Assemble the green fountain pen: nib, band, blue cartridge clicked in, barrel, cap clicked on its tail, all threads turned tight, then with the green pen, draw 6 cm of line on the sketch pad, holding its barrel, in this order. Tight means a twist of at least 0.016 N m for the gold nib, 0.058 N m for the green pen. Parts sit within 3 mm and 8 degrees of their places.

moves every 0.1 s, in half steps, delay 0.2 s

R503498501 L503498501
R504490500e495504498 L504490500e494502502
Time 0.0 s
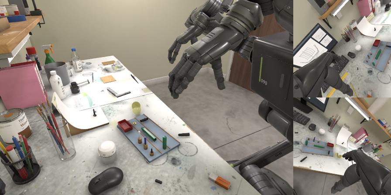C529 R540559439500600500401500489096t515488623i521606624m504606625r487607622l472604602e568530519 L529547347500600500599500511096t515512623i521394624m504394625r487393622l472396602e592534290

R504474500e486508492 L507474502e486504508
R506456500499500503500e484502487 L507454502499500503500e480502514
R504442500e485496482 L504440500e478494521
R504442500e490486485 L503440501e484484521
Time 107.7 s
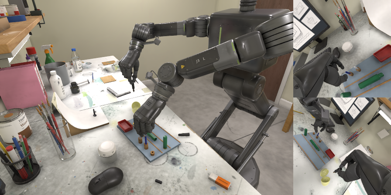C529 R481583443500600500442501418000t515537624i516557626m506544565r490542557l478541552e500543541 L496607377501600500581499558009t515470624i516436626m506456574r490460566l478461560e585525368

hold
hold
hold
hold
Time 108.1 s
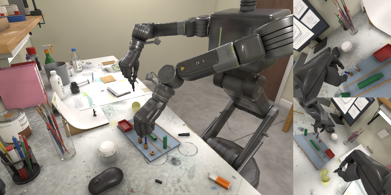C529 R481583443500600500442500418000t515537624i516557626m506544565r490542557l478541552e500543541 L495607378500600500581500558009t515470624i516436626m506456574r490460566l478461560e585526368

hold
R506498498 L503498497
R505498496
hold
L504498499
hold
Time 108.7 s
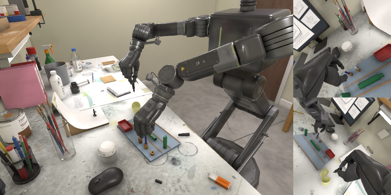C529 R481583443500600500442500418000t515537624i516557626m506544565r490542557l478541552e500543541 L496607377500600500581500558009t515470624i516436626m506456574r490460566l478461560e585526368

hold
L503510501
L503522501
L503530501
L504526499
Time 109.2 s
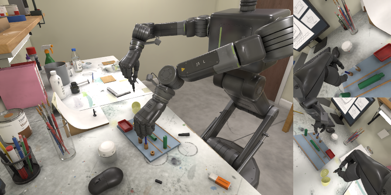C529 R481583443500600500442500418000t515537624i516557626m506544565r490542557l478541552e500543541 L496608377500600500581500558009t515470624i516436626m506456574r490460566l478461560e585526368

L504522500
L503516501
L503508501
hold
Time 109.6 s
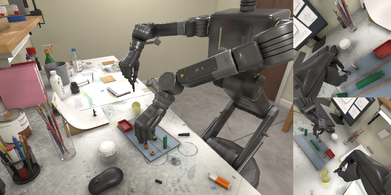C529 R481583443500600500442500418000t515537624i516557626m506544565r490542557l478541552e500543541 L496613377500600500581500558009t515470624i516436626m506456574r490460566l478461560e584530368

hold
Lt500498500i500504500
Lt499495500i500506500
Li500507500
Lt500495500i501507500
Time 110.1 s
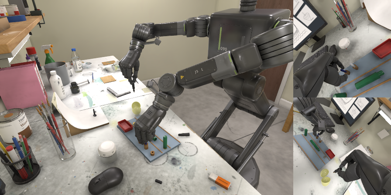C529 R481583443500600500442500418000t515537624i516557626m506544565r490542557l478541552e500543541 L496614377500600500581500558007t515469624i516438626m506456574r490460566l478461560e584531368

Lt500496500i501507500
Lt500496500i500504500
Lt500495500i500501499
Lt500498499i501506498
